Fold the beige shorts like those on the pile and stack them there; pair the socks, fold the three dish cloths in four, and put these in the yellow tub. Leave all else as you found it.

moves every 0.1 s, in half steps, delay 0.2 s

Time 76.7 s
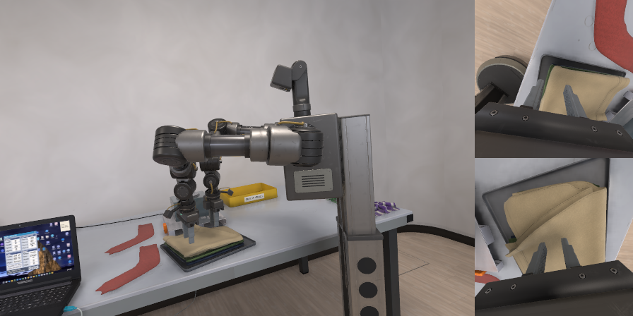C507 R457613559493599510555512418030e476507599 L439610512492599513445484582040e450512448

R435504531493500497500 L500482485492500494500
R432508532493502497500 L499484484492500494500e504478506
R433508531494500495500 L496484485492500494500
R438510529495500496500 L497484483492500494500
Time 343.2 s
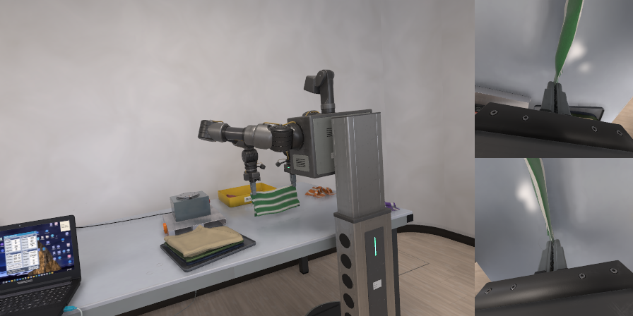C507 R572601650500600500461500592003e615507685 L512601624500600499539499408003e463506600

hold
hold
hold
hold
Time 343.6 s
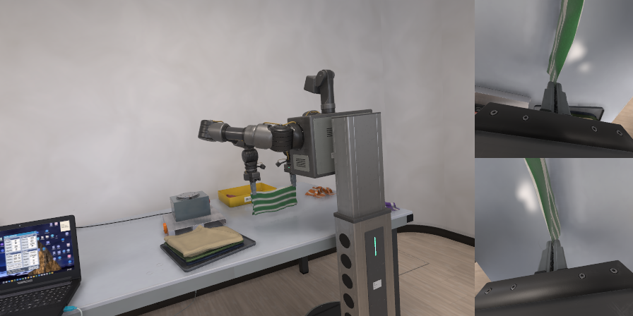C507 R573601650500600500462500592003e615507685 L512601624500600500539499408003e463506600

hold
hold
hold
hold
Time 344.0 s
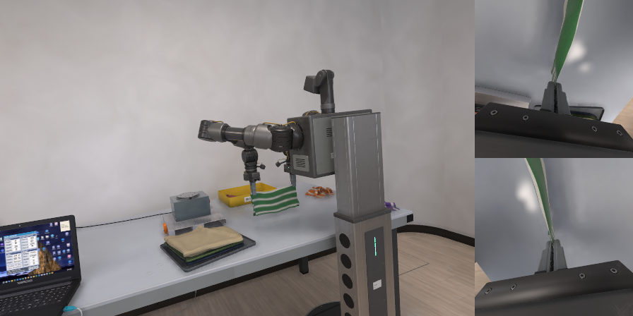C507 R572601650500600500462500592003e615507685 L512601624500600499539499408003e463506600

hold
hold
hold
hold
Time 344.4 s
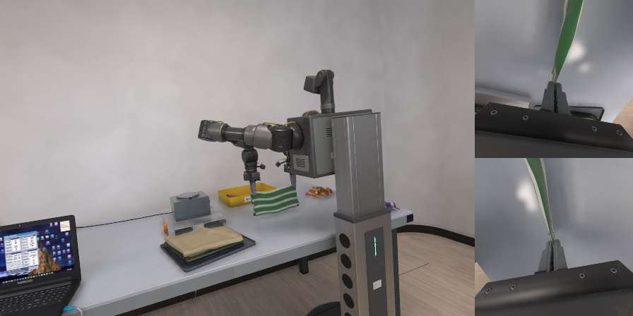C507 R572601650500600500462500592003e615507685 L512601624500600499539499408003e463506600

hold
hold
hold
hold
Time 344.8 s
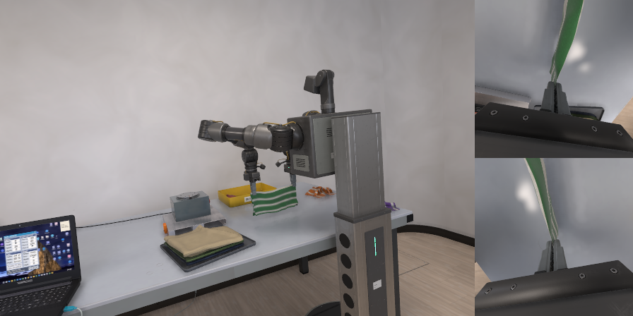C507 R572601650500600500462500592003e615507685 L512601624500600499539499408003e463506600

hold
hold
hold
hold
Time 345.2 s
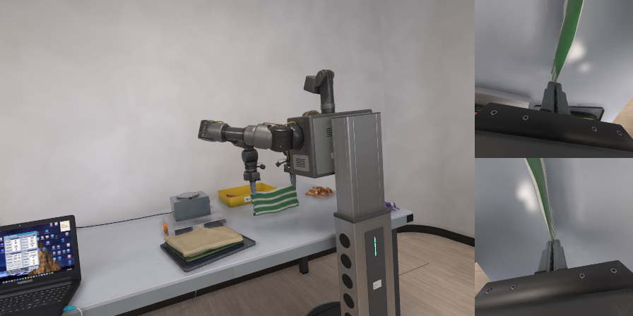C507 R572601650500600500462500592003e615507685 L512601624500600499539499408003e463506600

hold
hold
hold
hold
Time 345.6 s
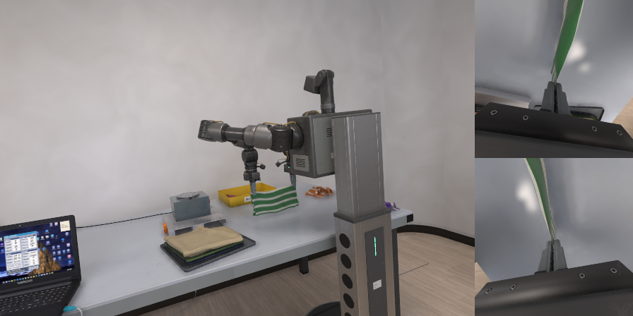C507 R572601650500600500462500592003e615507685 L512601624500600499539499408003e463506600

hold
hold
hold
R497500512500496500500 L501500503500496500500
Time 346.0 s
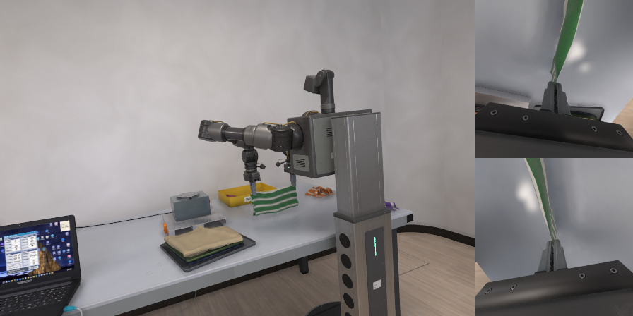C507 R572601650500600500462500592003e615507685 L512601624500600499539499408003e463506600

R491500524500492500500 L499500506500492500500
R484500539500486500500 L499500511500486500500
R481500546500482500500 L498502514500484500500
R480500552500482500500 L498502514500482500500
